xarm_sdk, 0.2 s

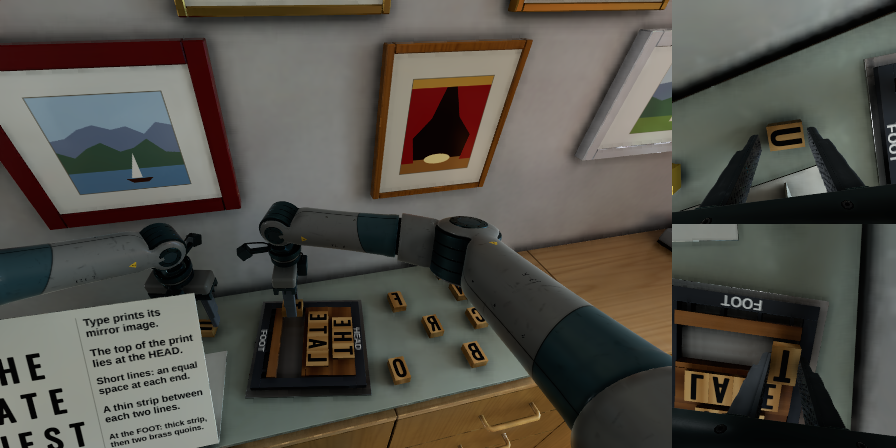R 668 -13 72, 0 0 -100, 98 -18 0, 35. L 678 209 59, 7 -1 -100, -22 -98 0, 62. Base. Camera 167 -16 718, 77 -16 -62, -20 -98 0
right.set_servo_cartesian([667.7, -12.9, 72.3, 179.8, 0.1, 79.5])
right.set_gripper_position(230)
left.set_servo_cartesian([677.6, 208.6, 59.5, -179.9, -4.0, -12.8])
left.set_gripper_position(410)
base.move(0.0, 0.0, 0.0)

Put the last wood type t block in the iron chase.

right.set_servo_cartesian([668.5, -12.9, 70.7, 180.0, 0.3, 80.1])
right.set_gripper_position(179)
left.set_servo_cartesian([677.9, 208.6, 59.4, -179.8, -4.0, -12.8])
